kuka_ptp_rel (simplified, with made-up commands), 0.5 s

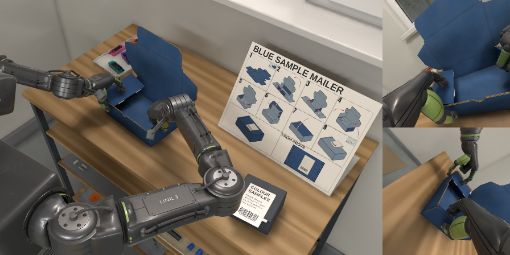R joints 82 38 -87 94 88 -47 -29, 532 -63 49, 25 -2 -97, 19 98 3, 3, tips 16 43 123, 22 61 123, 5 61 123, -10 43 56, -22 41 51. L joints 85 45 -94 118 32 -72 91, 531 134 77, 26 -9 -96, -96 -9 -25, 67, tips 15 -6 124, 24 -88 126, 6 -87 125, -10 -40 66, -21 -39 60. Torso joints 329. Base. Camera -162 -612 999, 57 37 -73, 54 -84 0

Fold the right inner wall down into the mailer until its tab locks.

R: PTP_REL {A1 -2.14, A2 -7.04, A3 4.75, A4 -18.59, A5 19.38, A6 -14.27, A7 -11.36}
R: GRIP(0.0)
R: SET_thumb({thumb_x 0.1, thumb_y 0.6, thumb_z -1.0})
R: SET_middle({middle_x 0.0, middle_y 1.3, middle_z 0.7})
L: PTP_REL {A1 -0.02, A2 -0.07, A3 0.00, A4 0.00, A5 0.00, A6 -0.06, A7 0.03}
L: GRIP(67.9)
L: SET_middle({middle_x -0.2, middle_y -1.2, middle_z -0.5})
